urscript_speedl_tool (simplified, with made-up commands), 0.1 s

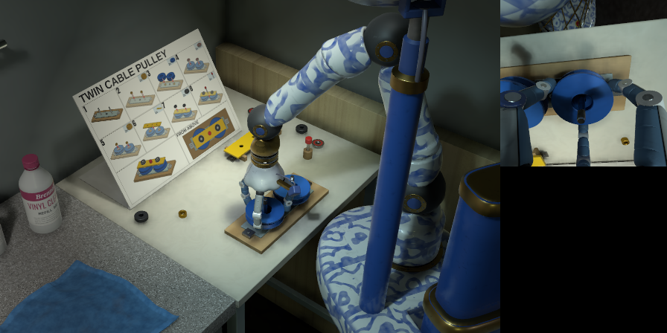R 32 1086 1182, 0 100 0, -96 0 -27, 85, tips 0 -54 146, 43 24 147, -42 23 147. Base. Camera 1130, 0 63 78, 100 0 0

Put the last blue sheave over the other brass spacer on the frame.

speedl(in_tool([0.000, 0.001, -0.039, 0.00, 0.00, 0.00]), a=5)
rq_move(62)
set_thumb([0.000, 0.000, 0.000])
set_index([0.000, 0.000, 0.000])
set_middle([0.000, 0.000, 0.000])
set_base([0.000, 0.000, 0.00])
